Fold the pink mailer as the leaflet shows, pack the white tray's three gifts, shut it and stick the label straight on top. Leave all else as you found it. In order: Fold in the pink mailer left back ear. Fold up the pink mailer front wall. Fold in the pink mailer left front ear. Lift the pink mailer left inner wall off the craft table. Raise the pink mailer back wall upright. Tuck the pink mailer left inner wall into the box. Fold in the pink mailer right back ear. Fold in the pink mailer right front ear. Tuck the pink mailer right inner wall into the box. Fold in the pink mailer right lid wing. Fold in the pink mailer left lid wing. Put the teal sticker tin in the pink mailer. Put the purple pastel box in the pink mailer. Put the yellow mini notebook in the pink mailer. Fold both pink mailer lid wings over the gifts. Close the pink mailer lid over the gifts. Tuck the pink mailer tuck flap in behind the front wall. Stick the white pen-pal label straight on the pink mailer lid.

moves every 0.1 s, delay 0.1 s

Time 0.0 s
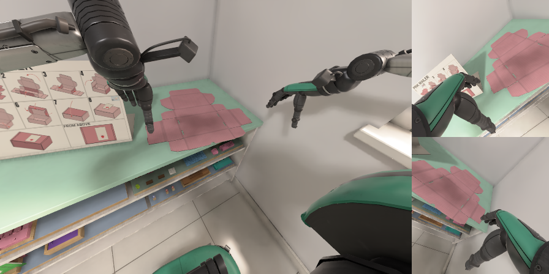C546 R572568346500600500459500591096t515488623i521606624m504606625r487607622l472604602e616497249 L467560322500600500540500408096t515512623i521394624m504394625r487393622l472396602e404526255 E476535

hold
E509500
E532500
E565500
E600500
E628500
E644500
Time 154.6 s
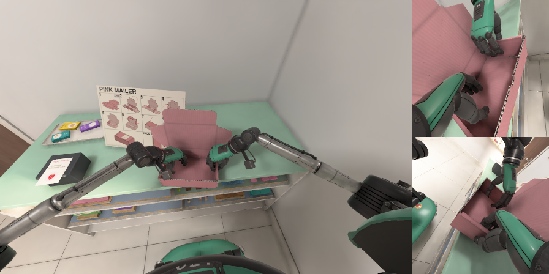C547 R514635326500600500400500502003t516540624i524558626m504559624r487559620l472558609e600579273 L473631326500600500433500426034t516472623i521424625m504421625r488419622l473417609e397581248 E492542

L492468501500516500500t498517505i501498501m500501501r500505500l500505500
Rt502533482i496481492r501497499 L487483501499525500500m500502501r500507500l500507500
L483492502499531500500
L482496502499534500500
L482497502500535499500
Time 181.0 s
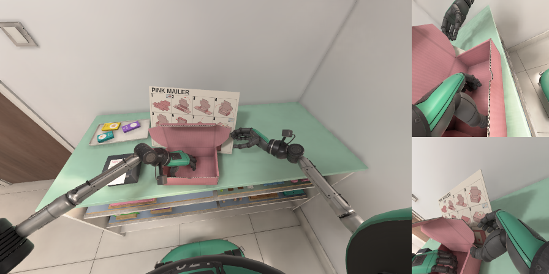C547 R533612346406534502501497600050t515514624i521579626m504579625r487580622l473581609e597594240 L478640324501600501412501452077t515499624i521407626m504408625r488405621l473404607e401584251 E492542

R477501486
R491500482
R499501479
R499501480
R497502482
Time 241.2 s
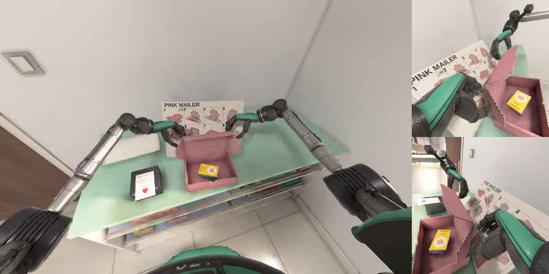C545 R532613365458587474421478557036t515521624i521572625m504572625r487573622l473575609e589579284 L473612354546588490441521422036t515478625i521427626m504427625r487427622l473425609e413586262 E492542

R496500497501499500500 L503500499
R493500495501498499500 L507500499
R493500494500500500500 L509501497500498498500
R495500494499503502500 L507500496499495497500
R497501494497507503500 L505501495497492496500
R497501493496508503500 L504500495497490495500
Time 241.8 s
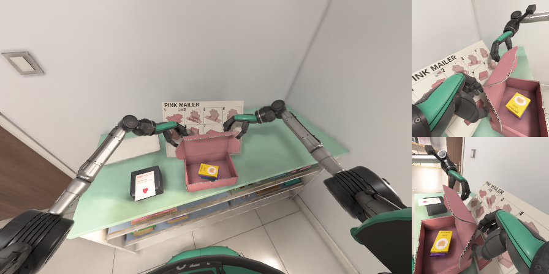C545 R530613363457587475421478557036t515521624i521572625m504572625r487573622l473575609e590580283 L475612353548587491444522420036t515478625i521427626m504427625r487427622l473425609e414588260 E492542

R497500493498507503500 L505501494499492495500
R496500492500505504500 L507501493501494496500
R495501491502503503500e508504486 L508501493503497498500
R495501489504502503500t502502500 L509501492504498499500t502499500
R496502488506501503500 L508501490507500500500
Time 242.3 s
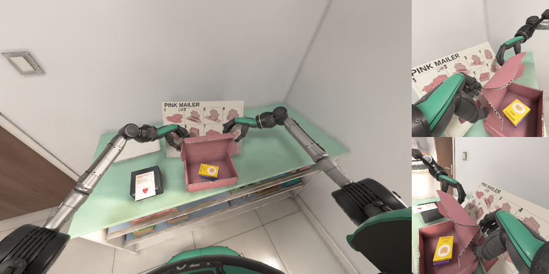C545 R528613359450584478429475565037t513520624i521572625m504572625r487573622l473575609e594583276 L478612351554584496455525414037t513479625i521427626m504427625r487427622l473425609e413592254 E492542

R497503486508500503500 L508503487509501500500t503498500
R499504485511499504500t503503500 L506504485512501500500
R500505483513498505500 L506505484514501500500t504498499
R501507482514498505500t504503500 L505507483515502500500
R501508482515498505500 L505509482516502500500t504498500
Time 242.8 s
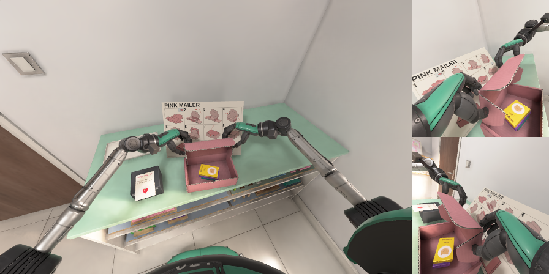C545 R527615353445583491430461560036t514521624i521572625m504572625r487573622l473575609e597587266 L481614346554583510455539420037t513479624i521427626m504427625r487427622l473425609e411595245 E492542

R502510482516498506500 L504510482517502501500t504498500
R502511482517497506500i500500501 L504511482517503501500
R502514482517497505500 L504513482518503501500t503499500
R502515483518497505500 L504515483519503501500
R502517483519497505500 L504517483519504501500t502500501
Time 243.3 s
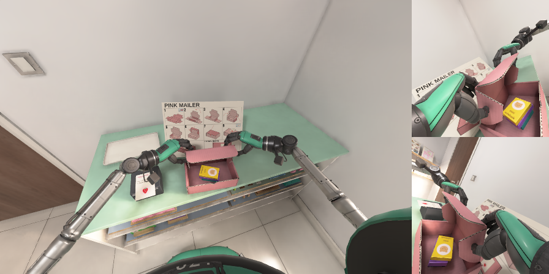C545 R528619345438578511433440543036t516522624i521573626m504572625r487573622l473575609e597594252 L483618338554578531451560436036t516478624i521427626m504427625r487427622l473425609e410599232 E492542

R502518484519497506500i500498499 L504518484519504501500
R502519487518496505500 L503520486519504502500
R501520489518496505500t500502499 L503521488519504502500t501499500
R501520490518496504500 L503521490518504502500i500502499
R501519491517497504500i500499500e486507496 L502520491517503502500
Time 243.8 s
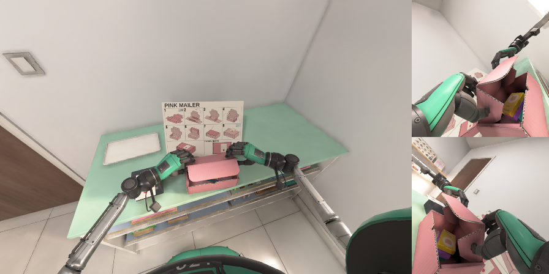C545 R529626339431565531437425518036t517521624i521572625m504572625r487573622l473575609e588600242 L484626331555566552446575462037t516479625i521426626m504427625r487427622l473425609e420604220 E492542

R500513494511498502500t499502500 L502513494511502502500t500499500
R499506498505499501500t499503500r500495500l500495500 L501506498505501501500i500503500
R499501500501499500500t500507500i500497500m500499500
Rt500507499r500496500l500496500 Li500503500
Rt501507499i500496500m500498500r500497500l500497500 Lt500498500i500504500
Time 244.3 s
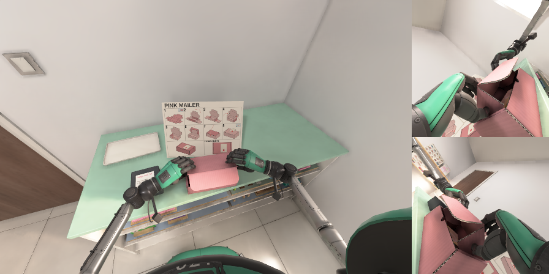C545 R530631336428557539439421504036t515521624i521572625m504572625r487569622l472571609e585602241 L484630329555558560444579476037t516479625i521426625m504427625r487427622l473425609e427606216 E492542

Rt501507499i500496499m500498500 L501501500
Rt500505499i500497499
Rt500503499i500498499
Rt500502500i500499500 Li500504499
R501500501t500502500 L498500500t500502499i500499499m500496500r500496500l500496500
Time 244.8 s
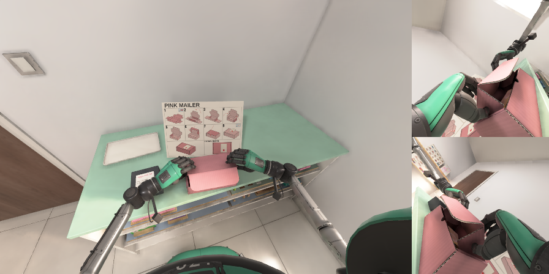C545 R530631336427557538439421504033t516522624i521571625m504570625r487566622l472569609e585602241 L484630329555558560444579476037t515479625i521427626m504427625r487427622l473425609e427606216 E492542

R507499502t500501500i500499500 L493499500t500509499i500492499m500490500r500491500l500491500
R511495506t501500500i500501500m500501500r500501500l500501500 L487495501t500516499i500485500m500486500r500487500l500489500
R514487511t500499500i500501500m500502500r500502500l500502500 L482486505t500516500i500487500r500490500
R517480515t500498500i500501500m500503500r500503500l500503500 L476478508t500508500i500493500
R526476516499500500500t500497500i500502500m500503500r500503500l500503500 L467474507498500501500t500501500i500499500
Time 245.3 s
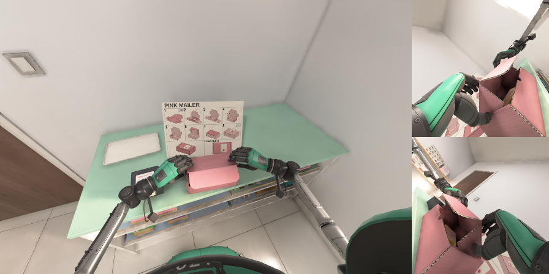C545 R533629338427557538439421503036t516521624i521573625m504571625r487567622l472569609e586601243 L480628329555558560444579476065t515494624i521414625m504414625r487414622l472413609e425606216 E492542

R529475513496503498500t500494500i500506500m500507500r500510500l500510500 L465477507493500502500t500498500l500499500e464486507
R521477507489507494500i500506500r500511500 L473486511484500506500
R507479500483512490500t499496500i500503500r500508500l500508500 L485494517476499508500l500499500
R497481497478515487500m500502500 L491498521470498510500l500498500
R492482495476517486500e542467490 L492500523468498511500
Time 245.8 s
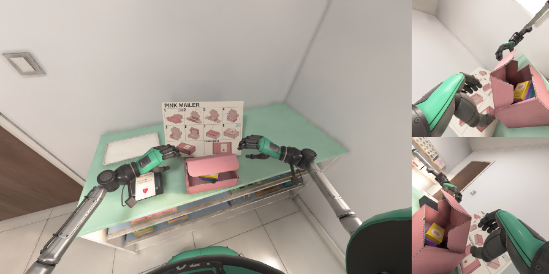C545 R544618343435568536434427519049t516515624i521579625m504578625r487579622l472580609e595596243 L467620334550572547438569461067t515494624i521413625m504413625r487413622l472412609e407598223 E492542

R491482495476517486500 L492502524467498511500
R491483495476517487500 L493503524468498511500
R491483496476517487500 L494504523468498511500
R491483496476517487500e520463529 L498505522471498511500
R492483496476517487500e505481531 L507510520476498509500
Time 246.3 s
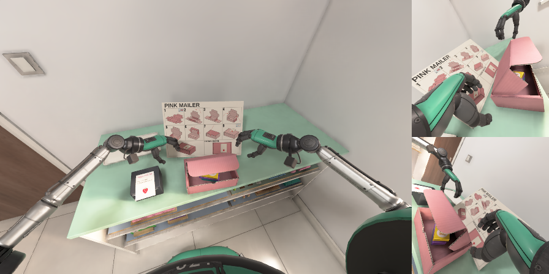C545 R540610340463591517432461563050t515514624i521579625m504579625r487580622l472582609e616575246 L462623344534594501431525433067t515494624i521413625m504413625r487413622l472410609e400585250 E492542

R492484497476518487500e493496533 L520516517483499506500
R492484497477518486500e485504538 L534524513491500504500
R487485496479516487500 L538525509497500502500
R477491494483512490500 L526518504
R465495491489507494500
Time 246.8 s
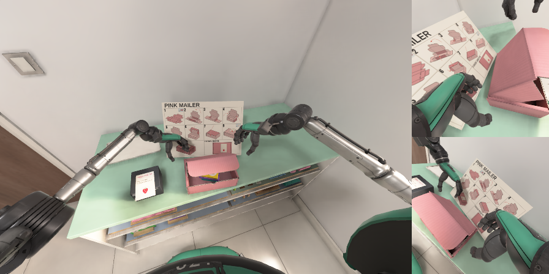C545 R537603338486598486451505587050t515514624i521579625m504579625r487580622l472582609e612572263 L473632351524594475430499429067t515494624i521413625m504413625r487413622l472410609e415582268 E492542

R454500488495503497500
R447502486
R444504486500500500500
R444504486
R445504487
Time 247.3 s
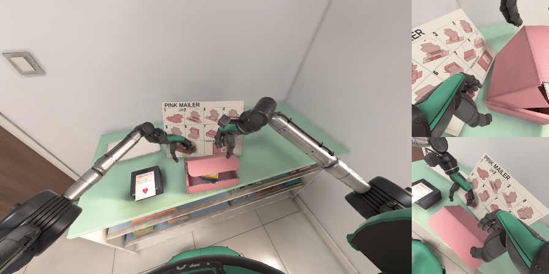C545 R514603332490597477457517589050t515514624i521579625m504579625r487580622l472582609e597580277 L475633351524594476430500428067t515494624i521413625m504413625r487413622l472410609e416583269 E492542

R451503488
R470502492
hold
hold
hold
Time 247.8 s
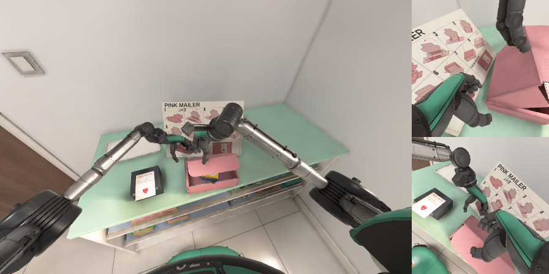C545 R496604327490597477457517589050t515514624i521579625m504579625r487580622l472582609e583585283 L475633351524594476430500428067t515494624i521413625m504413625r487413622l472410609e417583268 E492542

hold
hold
R499500500
R499500500
hold
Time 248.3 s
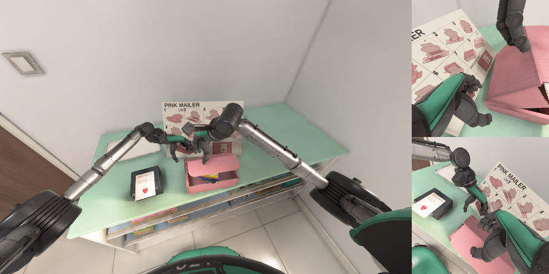C545 R496604327490597477457517589050t515514624i521579625m504579625r487580622l472582609e583585282 L475633351524594476430500428067t515494624i521413625m504413625r487413622l472410609e416583268 E492542

R500500500
hold
hold
R499508500 L502512499
R499516500 L503524497
R499521499 L505526494
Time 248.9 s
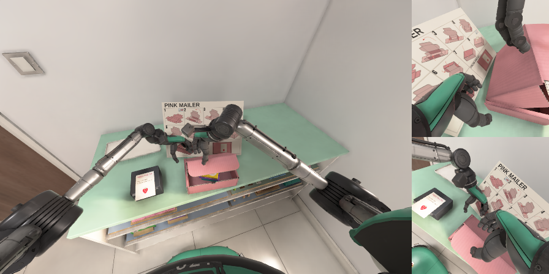C545 R495606327490597477457517589050t515514624i521579625m504579625r487580622l472582609e583585282 L476636351524594476430500428067t515494624i521413625m504413625r487413622l472410609e417583268 E492542

R499520500 L505517493
R499517498502500500500 L504507494
R500513496505500501500
R501509494508501502500
R501508494509500502500 L500500500
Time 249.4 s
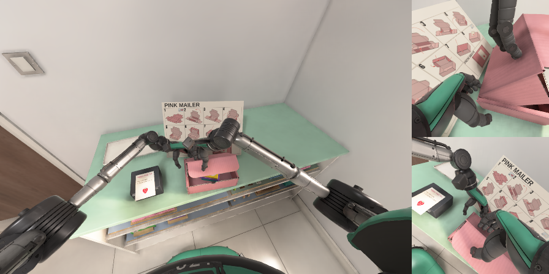C545 R495614326489598481457513589050t515514624i521579625m504579625r487580622l472582609e584588278 L477642349524594476430500428067t515494624i521413625m504413625r487413622l472410609e418586267 E492542

R501508494510500502500
R501508495511500502500
R501509496512500502500
R501510497514500503500
R500512498514500503500t500501500
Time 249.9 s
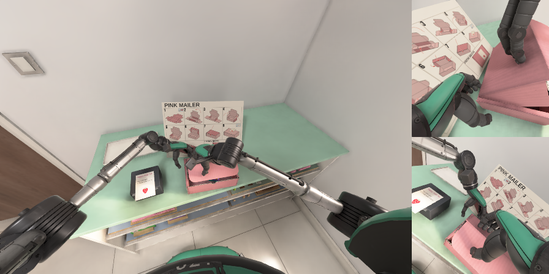C545 R495618325486599499457494590051t515513624i521579625m504579625r487580622l472582609e590590271 L477642349524594476430500428067t515494624i521413625m504413625r487413622l472410609e418586267 E492542

R500512500514500503500
R500510503510500502500t500502500
R499509505
R499507507502500500500
R499507507t500503500
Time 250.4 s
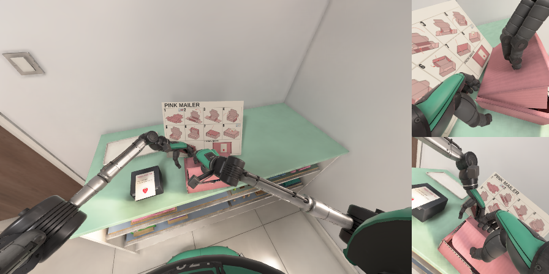C545 R495623326482597515457478588051t515513624i521579625m504579625r487580622l472582609e593591265 L477642349524594476430500428067t515494624i521412625m504413625r487413622l472410609e418586267 E492542

R500505505
Rt499504500
R500501502
Li501502500
hold
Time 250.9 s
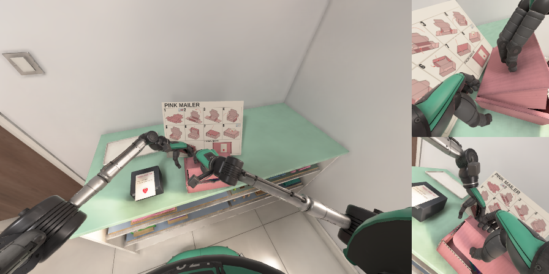C545 R495624327482597516457478588051t516513625i521579625m504579625r487580622l472582609e592592265 L477642349524594476430500428067t515494624i521412625m504413625r487413622l472410609e418586267 E492542

Rt498505500
R501504500504501501500
R501510496511502502500 Li500502501
R502515492515502503500
R502517491517501503500t499505499
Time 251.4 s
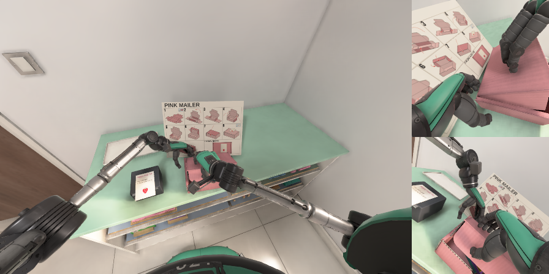C545 R495626326481595524459470586050t515514625i521579625m504579625r487580622l472582609e593593262 L477642349524594476431500428067t515494624i521412626m504413625r487413622l472410609e418586267 E492542

R502516492516500503500e503506472
R501516492515500503500e501506474
R501513494512500502500
Rt499502500
hold
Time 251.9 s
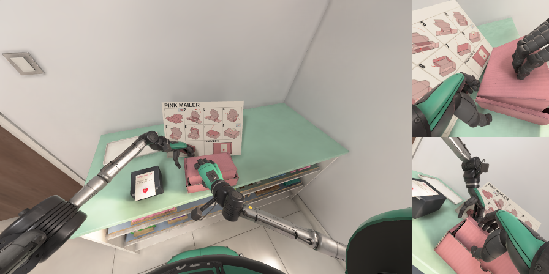C545 R495633323477586546461449576049t515516624i521581626m504579625r487580622l472582609e594596249 L477642349524594476431500428067t515494624i521412626m504413625r487413622l472410609e418586267 E492542

Rt500501500 Li501503499
hold
Rt500501500 Li501500500
Ri501498499 Lt500502501i500497501m500499500r500501500
Rt500501501i501497500 Lt500507501i501492501m501494501r500516496l501508502
Rt500500501 Lt500513500i502490501m502488501r501539478l505534497
Ri500498500 Lt500514498i503486498m502484500r502542459l507550476
